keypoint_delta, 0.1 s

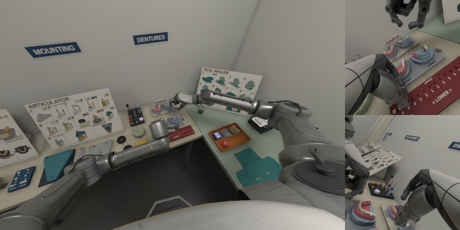R 5 544 551, -54 83 14, -80 -56 22, 6, tips 17 35 123, 19 66 124, 7 47 80, -10 44 71. L -51 634 421, 13 99 5, 25 2 -97, 0, tips 18 -40 122, 19 -61 123, 7 -47 76, -11 -44 67. Base. Head -12 48. Camera 1526, 0 75 66, 100 0 0

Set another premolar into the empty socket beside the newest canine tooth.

R500500500496498501503503499t499499500i500500500m500500500r500500500 L488493524496500491506500492t500498499i499501499m500500501r500500500 B500500500
